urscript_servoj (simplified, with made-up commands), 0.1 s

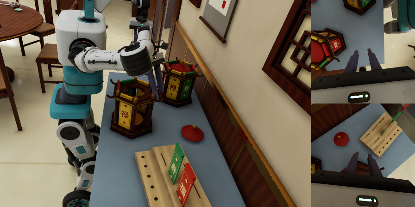R joints 124 52 -103 133 -86 103 -52, 377 -274 301, 28 -35 -89, -79 -61 -1, 34. L joints 142 38 -118 118 -52 80 149, 350 150 327, 0 0 -100, -99 13 0, 35. Torso joints 385. Base. Camera 98 -1100 834, 26 78 -57, 97 -22 15
right: servoj([2.1676, 0.9138, -1.8030, 2.3256, -1.5092, 1.7976, -0.9013])
right: rq_move(187)
left: servoj([2.4779, 0.6590, -2.0636, 2.0558, -0.9009, 1.3939, 2.5979])
left: rq_move(186)
set_torso([0.385])
set_base([0.000, 0.000, 0.0000])

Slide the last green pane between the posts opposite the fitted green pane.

right: servoj([2.1521, 1.1121, -1.8204, 2.2624, -1.5398, 1.8145, -1.0431])
set_base([0.000, 0.000, 0.0003])
